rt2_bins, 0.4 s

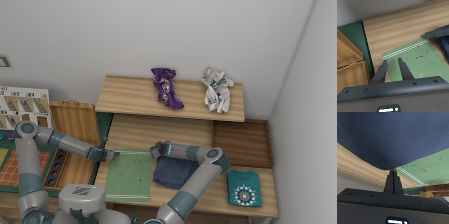R 708 -128 30, 47 48 -74, -68 73 4, 1. L 622 90 79, 55 -17 -82, -22 -97 5, 40. Base. Camera -332 -358 1637, 64 8 -76, 11 -99 -1

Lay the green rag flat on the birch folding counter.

0 128 128 128 128 128 128 254 160 147 108 124 113 122 175 128 128 128
